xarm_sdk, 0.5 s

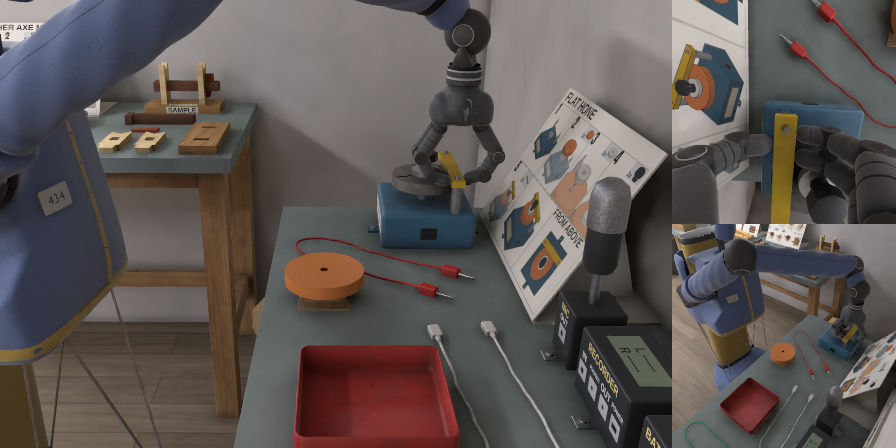R 809 168 119, -1 0 -100, -99 -14 1, 26, tips 0 -26 158, 15 22 160, -15 24 160. Base. Camera 773 -1031 538, -14 91 -39, 99 15 0
arm.set_servo_cartesian([808.9, 167.6, 118.8, 179.7, 0.0, -81.8])
arm.set_gripper_position(147)
arm.move_thumb(0.0, -25.7, 158.5)
arm.move_index(15.2, 22.3, 160.1)
arm.move_middle(-15.2, 23.9, 159.7)
base.move(0.0, 0.0, 0.0)

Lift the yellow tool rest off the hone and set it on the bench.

arm.set_servo_cartesian([809.2, 167.9, 118.6, 179.8, -0.1, -81.9])
arm.set_gripper_position(31)
arm.move_thumb(0.0, -16.4, 155.0)
arm.move_index(15.2, 13.8, 156.8)
arm.move_middle(-15.2, 14.1, 157.2)
